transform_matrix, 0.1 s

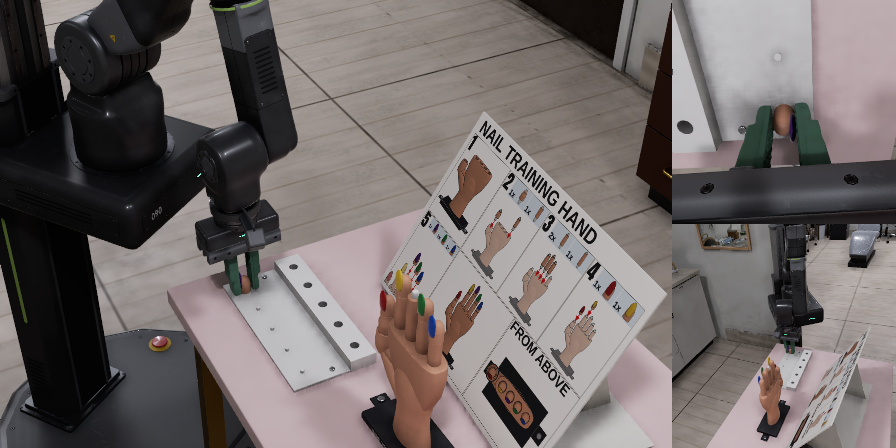R 352 -111 21, 2 4 -100, -57 -82 -5, 17. Camera 1022 -1111 1018, -37 71 -60, 89 46 0
matrix: 0.822 -0.569 0.021 0.352 -0.569 -0.821 0.043 -0.111 -0.007 -0.047 -0.999 0.021; gripper: 0.017

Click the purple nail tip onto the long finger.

matrix: 0.822 -0.569 0.020 0.352 -0.569 -0.821 0.043 -0.111 -0.008 -0.047 -0.999 0.032; gripper: 0.000
